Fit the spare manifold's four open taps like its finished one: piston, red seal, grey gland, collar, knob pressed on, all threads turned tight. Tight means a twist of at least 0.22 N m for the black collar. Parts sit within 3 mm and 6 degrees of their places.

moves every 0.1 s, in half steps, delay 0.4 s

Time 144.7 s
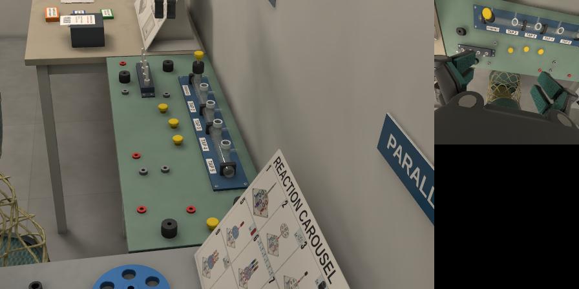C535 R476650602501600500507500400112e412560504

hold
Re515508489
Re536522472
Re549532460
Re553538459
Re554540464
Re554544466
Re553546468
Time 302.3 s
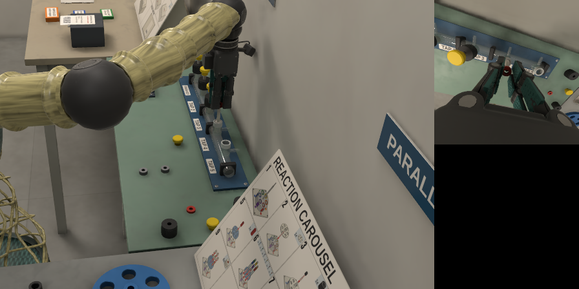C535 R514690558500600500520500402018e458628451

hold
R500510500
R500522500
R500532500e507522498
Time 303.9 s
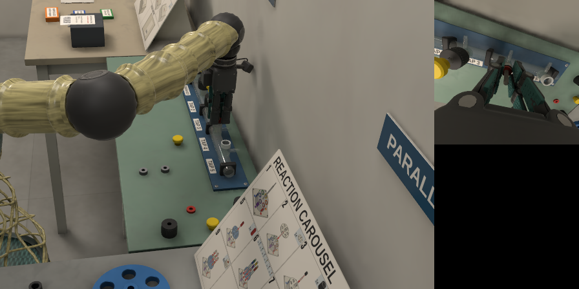C535 R514702558500600500520500402018e459633451

R498486501
R500472500
R499450498e493484496
R491434494e488478491
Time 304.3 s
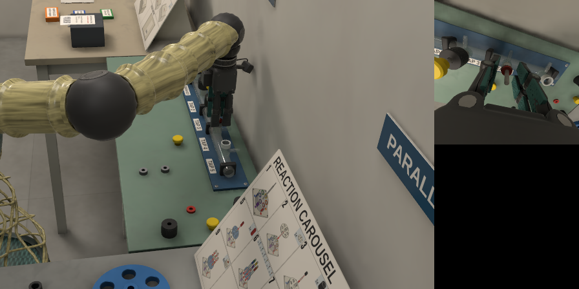C535 R514702558500600500520500402036e459633451

R473442483e480474479
R456458471e474480463
R441486457e469492443
R428510447e463502431
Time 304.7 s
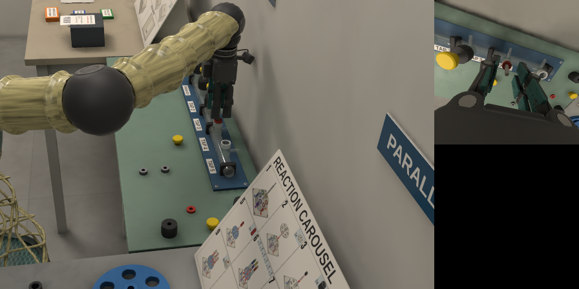C535 R514694557500600500520500402036e458631450

R423528444e462510429
R423540444e464520429
R427548447e465522434
R428552449e466524438
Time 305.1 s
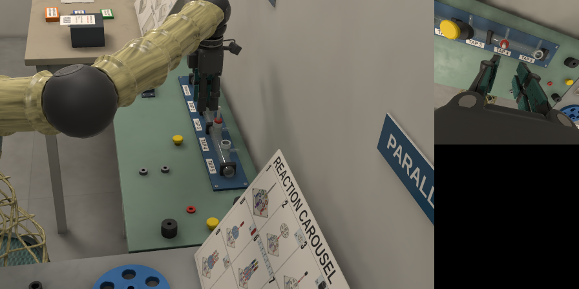C535 R505687551501600500520500402036e453626442

R430556450e465526442
R433558453e466530444
R441558457e469530451
R449554463e473528458
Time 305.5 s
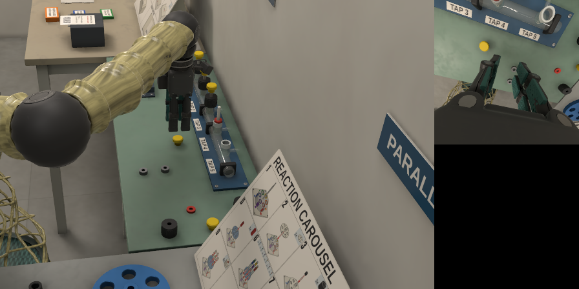C535 R487696538501600500520500402036e444630427

R465540475e482522473
R481526487e491514485
R493516496
R498508501
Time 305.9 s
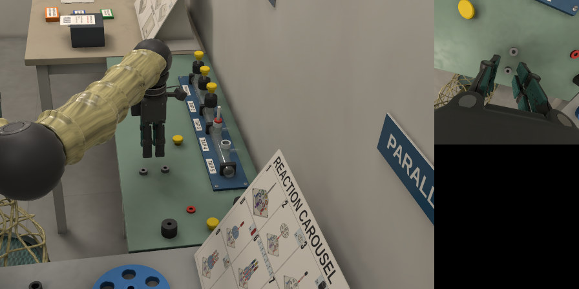C535 R473709527501600500520500402036e437636414

R500504502
hold
hold
hold
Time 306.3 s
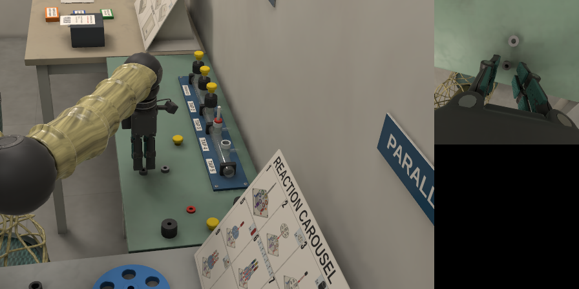C535 R469714525500600500520500402036e434639410

R500510500
R500520500
R500526500
R500526500
R500520500
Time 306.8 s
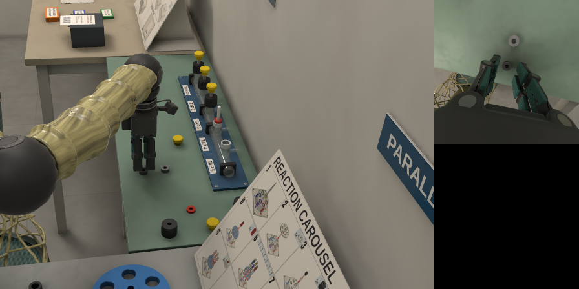C535 R469715525500600500520500402036e435640410

R500512502
hold
hold
R498500500500500500476
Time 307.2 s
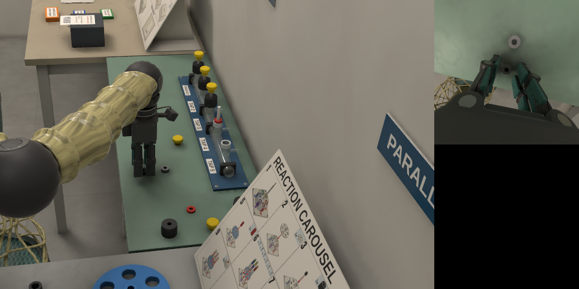C535 R469720524500600500520500402036e435641411

hold
R500500500
hold
hold
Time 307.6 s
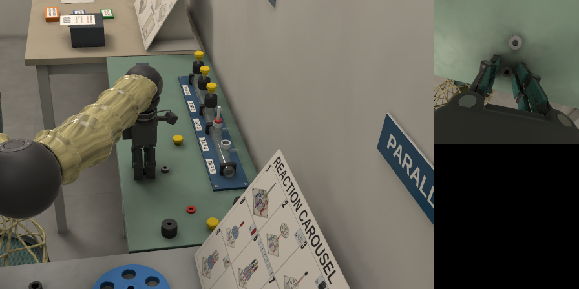C535 R469722525500600500520500402036e436642411

R500500500500500500495
Re500508498
hold
R500500502
hold
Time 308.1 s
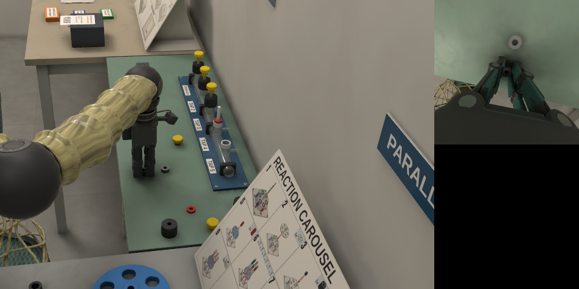C535 R469722524500600500520500402017e436642411

hold
hold
R500488500
R503474503
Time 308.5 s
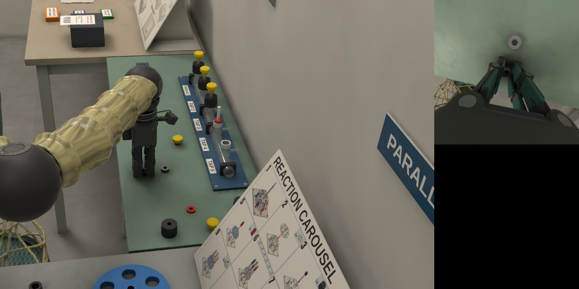C535 R469722524500600500520500402017e436643411

R515454514
R533438525e514472526
R549432537e524472537
R559438545e531468549
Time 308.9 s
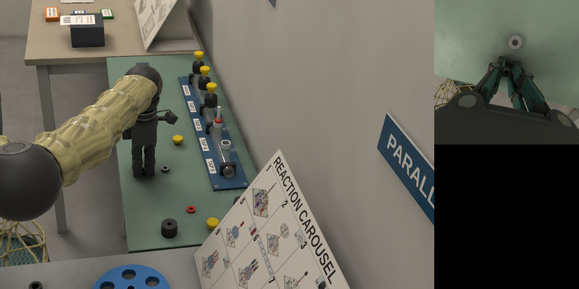C535 R469721524500600500520500402017e436642411

R566444549e536470556
R570446552e537476559
R572450553e536478562
R573454553e536478564
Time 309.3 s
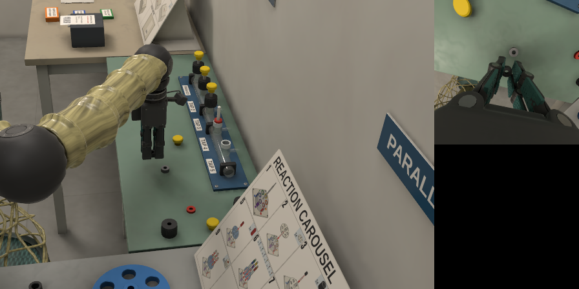C535 R476708529500600500520500402017e438636416

R573458555e535480566
R573462555e535484568
R569468554e531488567
R562476548e528492562
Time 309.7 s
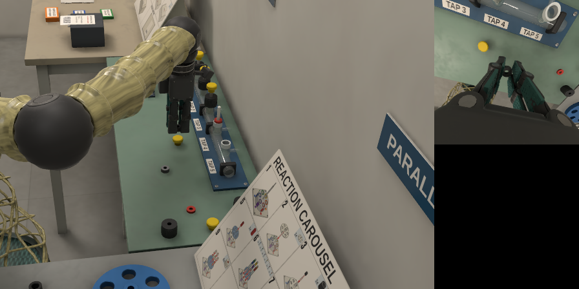C535 R491697540499600500520500402017e446631429

R545488534e520498544
R528500519e512502526
R513506507
R502508500
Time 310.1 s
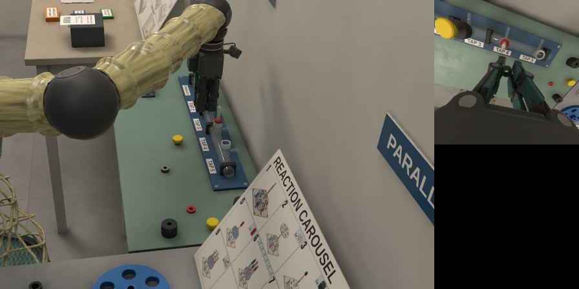C535 R507688552499600500520500402017e454627444

R498506500
R500504500
hold
hold
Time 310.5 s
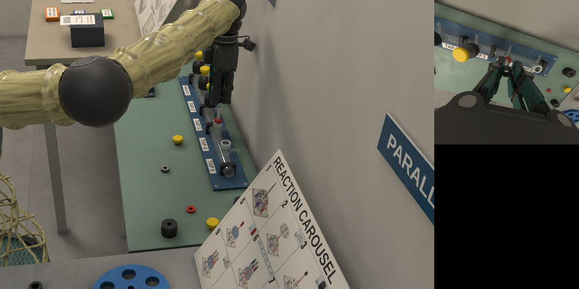C535 R514687558500600500520500402017e457627451

hold
R498506500
R500512500
R500514500
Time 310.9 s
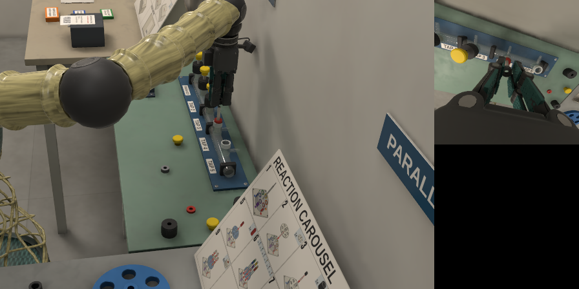C535 R514688558500600500520500402017e457627451

R500510502
R500508502
R500506500
R500504500
hold
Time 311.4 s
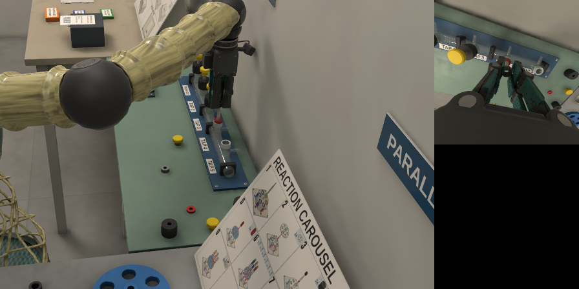C535 R514690557500600500520500402017e457628451

hold
R498508500
R498518500e505514497
R500528500e507520498
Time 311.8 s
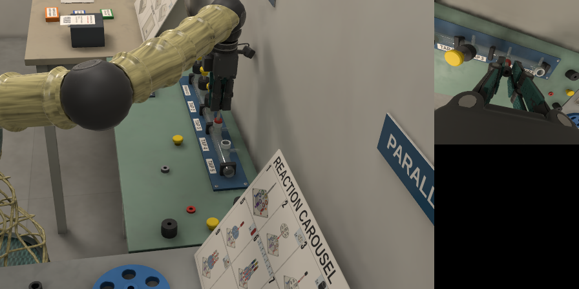C535 R514692557500600500520500402017e458628451

R500532500
R500528502
R500520502
R500514500
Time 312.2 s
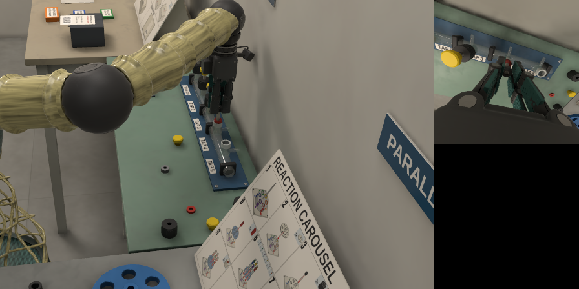C535 R514694557500600500520500402017e458630450

R500508500
hold
hold
R500500500500500500531
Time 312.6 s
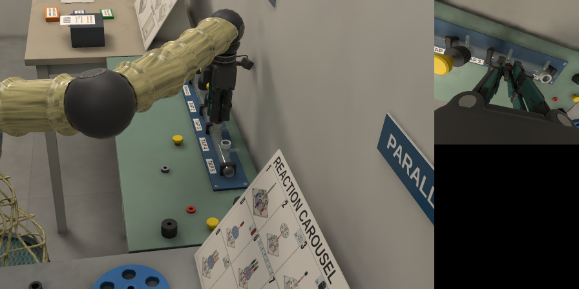C535 R514700558500600500520500402017e459632451

hold
hold
hold
hold
hold
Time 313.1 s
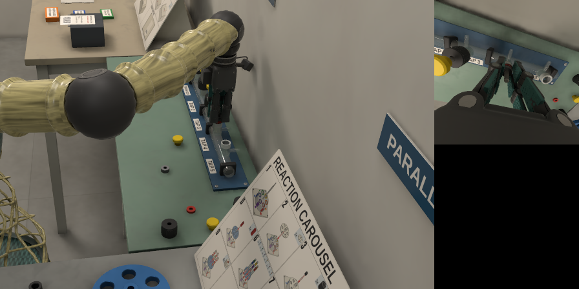C535 R514701557500600500520500402017e459632450

R500492502
R500480502
R499460498e495488497
R496440491e489480493
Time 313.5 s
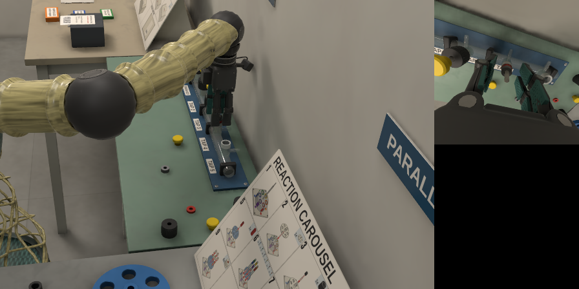C535 R514701557500600500520500402048e459632450

R490438473e481478477
R482448446e470482454
R476466422e461492431
R471488407e456502419
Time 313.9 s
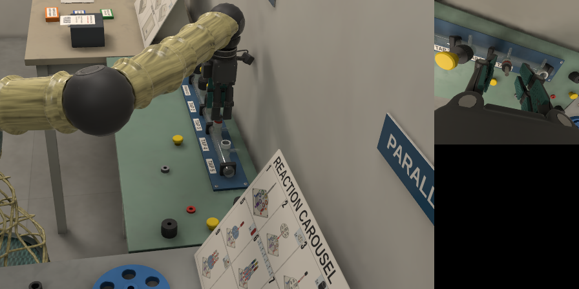C535 R514694557500600500520500402048e458631450

R470504402e451510414
R470514402e449516415
R470522404e448524417
R470526404e447528421
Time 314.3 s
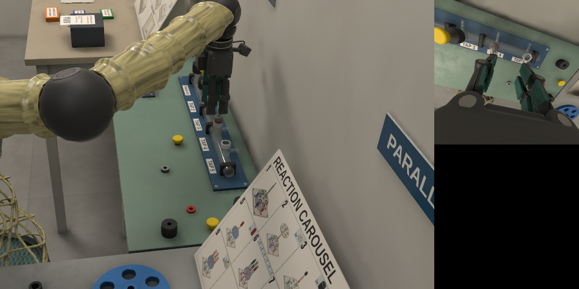C535 R509685544501600500520500402048e452627440

R470530404e443530422
R470532404e442534426
R471532407e441536430
R471536408
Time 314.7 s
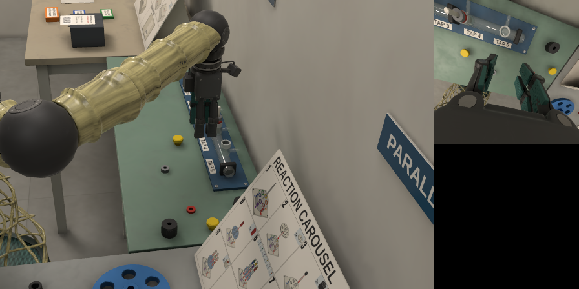C535 R503688522501600500520500402048e441631421

R471540408
R473540409
R474540413e435542445
R476542420e440542452
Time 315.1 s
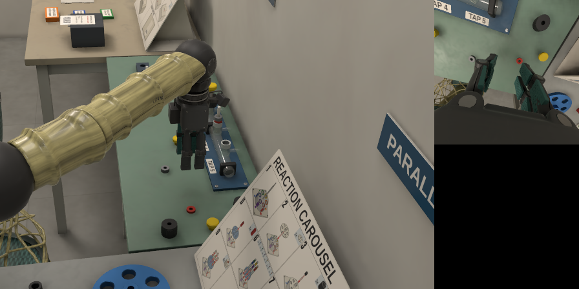C535 R497696501501600500520500402048e428638404

R480538438e453532466
R487526462
R494516484
R499510496
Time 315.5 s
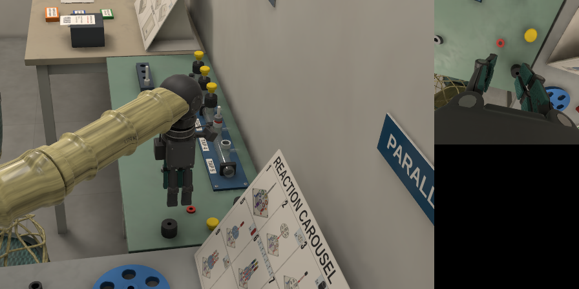C535 R491704483500600500520500402048e413646391

R500506500
hold
hold
hold
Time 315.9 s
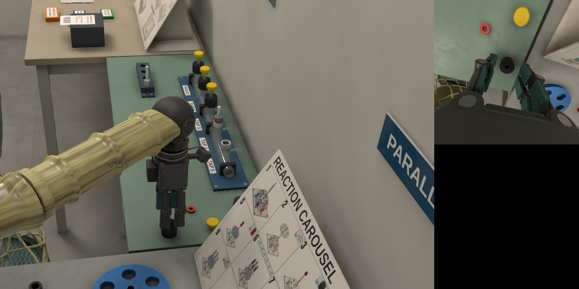C535 R488710473500600500520500402048e405651386

R500512500
R498528500
R498538500
R500536500
R500526500
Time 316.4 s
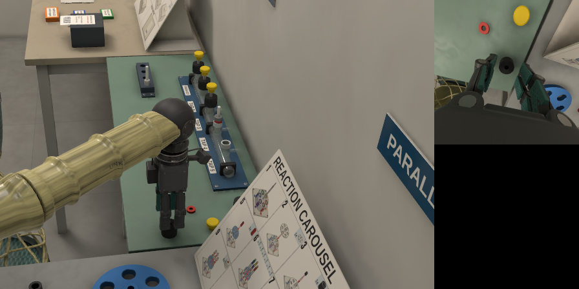C535 R488711473500600500520500402048e405651386

R498514501
hold
R500500502
R502498500500500500478
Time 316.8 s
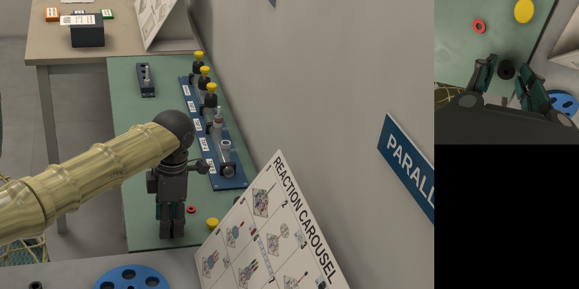C535 R488718473500600500520500402048e406653385

R500500500
hold
R500500502
hold
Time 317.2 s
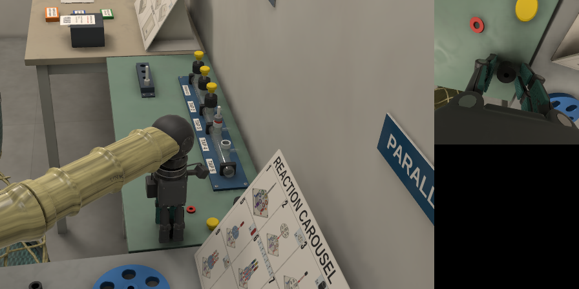C535 R488720473500600500520500402048e406653385

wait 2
R500486502
R502472509e505498503
R509454531
R515444555
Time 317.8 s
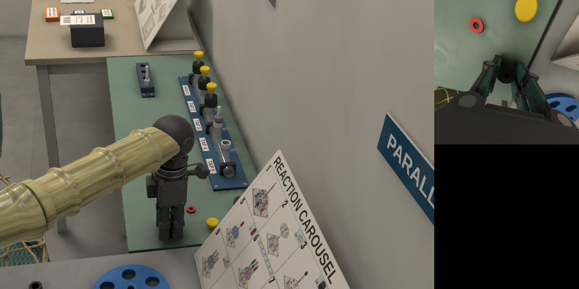C535 R488720473500600500520500402030e406653385

R522442578
R526448589e566460551
R529452593e570464558
R528458595e567464562
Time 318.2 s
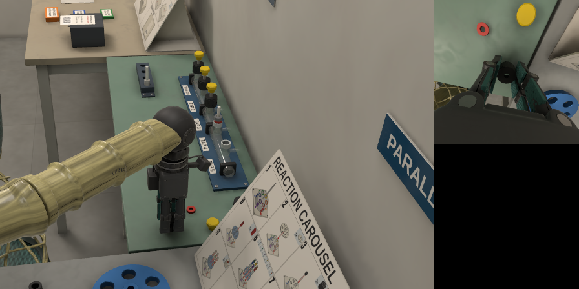C535 R489715475500600500520500402030e408652387

R528460597e564462565
R530462598e563466569
R530466598e562470573
R530470598e560472576
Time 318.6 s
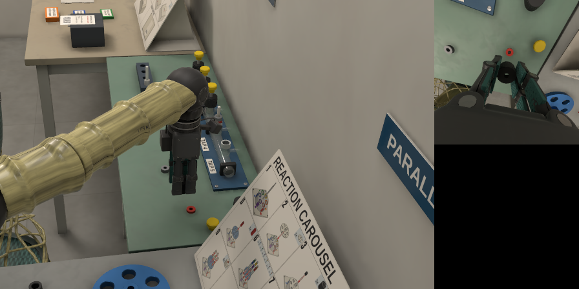C535 R495703494500600500520500402030e422643398

R529468600e555470579
R529470600e552470583
R529472600e551478585
R529476600e547480586
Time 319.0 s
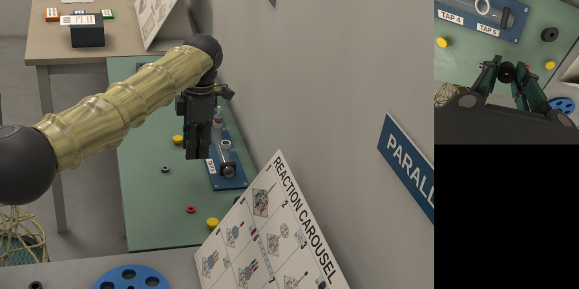C535 R501695515500600500520500402030e436635414

R528480595e541482584
R526484587e537490577
R518492562
R511502538
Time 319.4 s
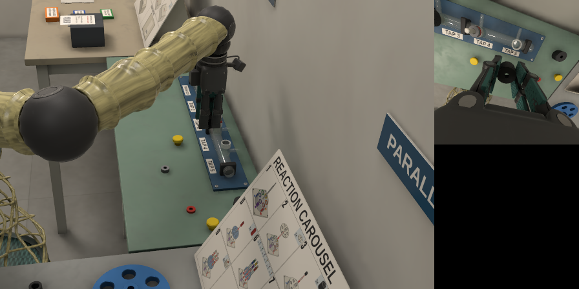C535 R507688537500600500520500402030e448629432

R504506516
R501506502
R500506500
R500504500
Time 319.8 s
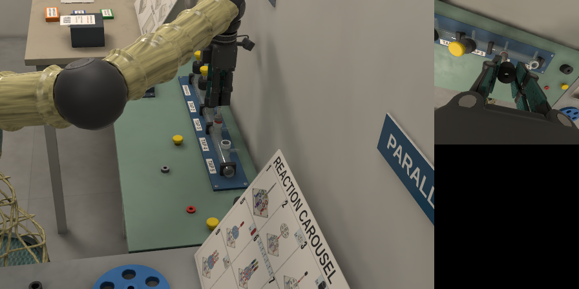C535 R513685555500600499520500402030e456626449

hold
R498500500
hold
hold
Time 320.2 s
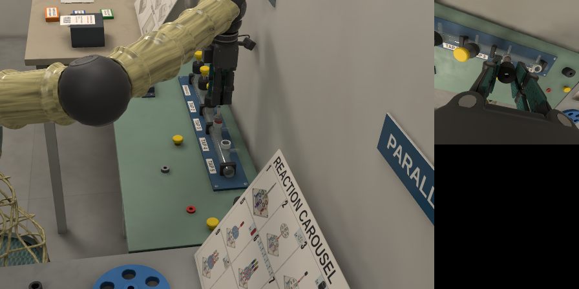C535 R514686558500600500520500402030e457626451

R502510500
R504520499
R502530499e505518497
R500532500e505520495
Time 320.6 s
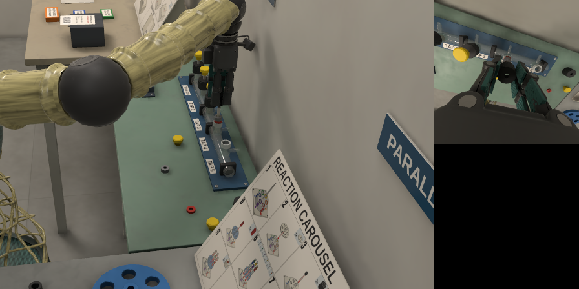C535 R513687558500600500520500402030e457627451

R500528500e505514497
R500520500e503510497
R498516501
R500512502
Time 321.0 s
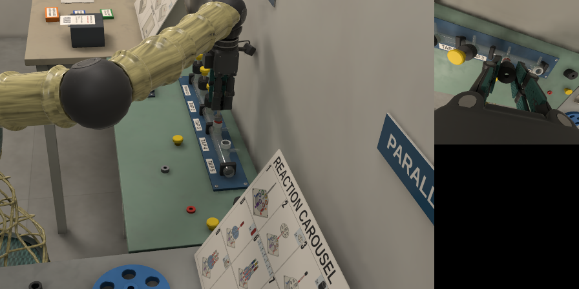C535 R514691557500600500520500402030e458629451

hold
R500500500
hold
hold
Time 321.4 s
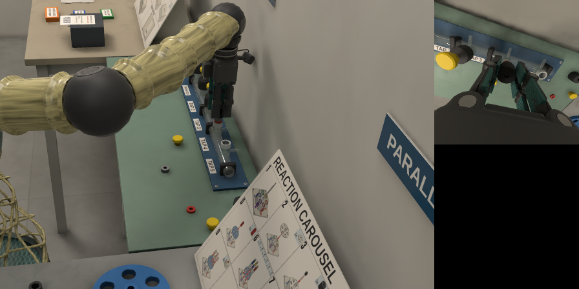C535 R514696557500600500520500402030e459631450

R500508502
R498516501
R498520500
R500520500
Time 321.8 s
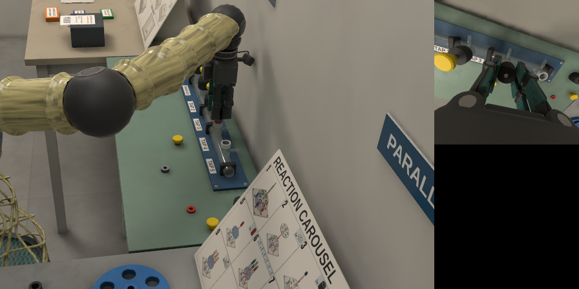C535 R514697557500600500520500402030e459631450

R500514500
R500510500500506500500
R500506500500538500500e500500500
R500506500500572500500
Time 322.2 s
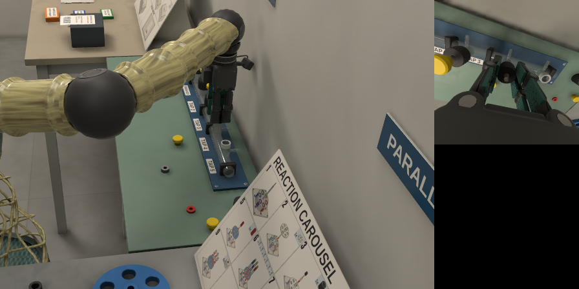C535 R514700557500600500520500402030e459632450

R500506500500594500500e495484503
R500508500498602500500
R500508500500604500500e494478507
R500508500500606500500e494480507
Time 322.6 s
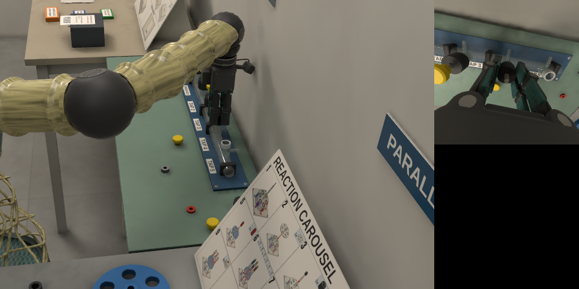C535 R514701557500600500501500400030e459632450

R500508500498608500500e494476509
R500508500498606500500e493474511
R500508500500602500500e493472511
R500508500500594500510e493474511
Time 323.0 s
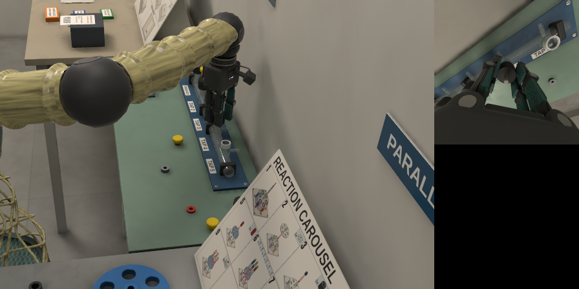C535 R514701557500600500439501420030e458627452

R500506500500542502509e499492506
R500502500500474500500
R500498500500428500500e506518493
R498498500500406500500e509528490
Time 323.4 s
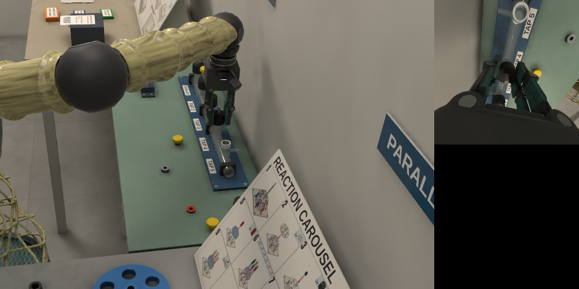C535 R514701557501600500400501496031e456621453

R500500500500398500500e509530490
R500498500500396500500e508528492
R500498502500394500500e508528492
R500498502500394500500e508526494
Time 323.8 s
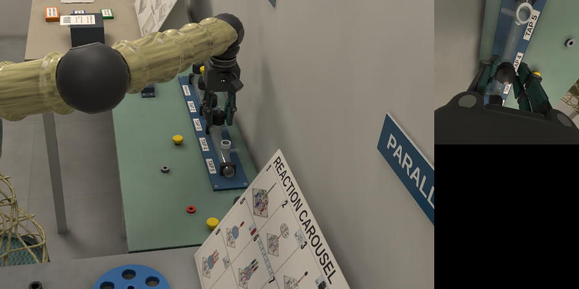C535 R514702557500600500402500480039e456622454

R500500500500396500500e506526493
R500500500500396500500e506526493
R500500502500396500500
R501498502500394500500e505522495
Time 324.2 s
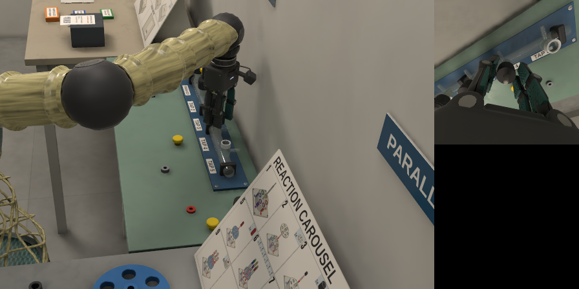C535 R514702557500600500445500417039e458628451

R500498500500396500500
R500500498500398500500e505522495
R500498500500400500500e505524495
R498500501500400500500
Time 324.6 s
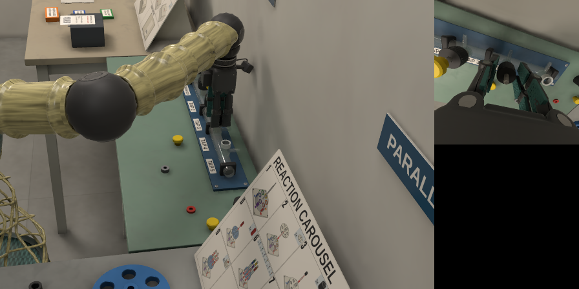C535 R514702557500600500531500405039e459633450

R500500502500400500500e503518497
R500498502500400500500
R500500500500400500500e505522497
R500498500500406500500
